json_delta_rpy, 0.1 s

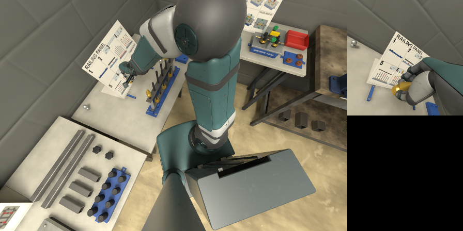R 486 265 241, 11 7 -99, 86 49 13, 12, tips 15 31 124, 23 58 125, 6 58 125. Base. Camera -6 157 814, 35 -10 -93, -28 -96 0

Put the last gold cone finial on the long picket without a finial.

{"arm": {"position": {"x": -1.4, "y": -20.2, "z": 10.8}, "rotation": {"roll": -0.4, "pitch": 0.3, "yaw": -1.8}, "grip": 0.00}}
